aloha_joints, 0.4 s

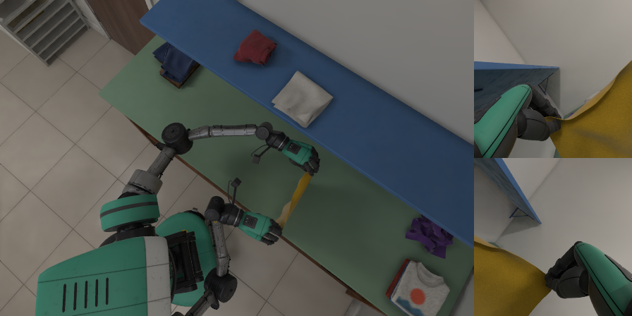R joints 63 -19 -53 96 -62 -115 45, 527 34 290, 59 -42 -69, 56 -41 72, 0, tips 13 42 124, 20 48 125, 4 47 125, -13 46 121, -28 49 109. L joints 84 54 -55 79 127 -37 -50, 698 193 274, 47 -54 -70, -46 52 -72, 0, tips 14 -41 125, 20 -50 125, 4 -50 127, -13 -47 122, -28 -49 109. Torso joints 167. Base. Camera 396 50 1219, 6 26 -96, 97 -25 0
[1.465, 0.936, -0.958, 1.379, 2.224, -0.651, -0.869, 0.00, 0.014, -0.041, 0.125, 0.020, -0.050, 0.125, 0.004, -0.050, 0.127, -0.013, -0.047, 0.122, -0.028, -0.049, 0.109, 1.108, -0.336, -0.931, 1.681, -1.084, -2.007, 0.782, 0.00, 0.013, 0.042, 0.124, 0.020, 0.048, 0.125, 0.004, 0.047, 0.125, -0.013, 0.046, 0.121, -0.028, 0.049, 0.109, 0.167, 0.000, 0.000, 0.000]

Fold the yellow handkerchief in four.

[1.466, 0.936, -0.959, 1.382, 2.222, -0.649, -0.867, 0.00, 0.017, -0.060, 0.117, 0.020, -0.040, 0.121, 0.004, -0.043, 0.123, -0.013, -0.047, 0.122, -0.028, -0.049, 0.109, 1.108, -0.334, -0.931, 1.685, -1.085, -2.008, 0.781, 0.00, 0.017, 0.060, 0.117, 0.019, 0.037, 0.120, 0.005, 0.043, 0.123, -0.013, 0.046, 0.121, -0.028, 0.050, 0.109, 0.167, -0.005, 0.050, -0.072]
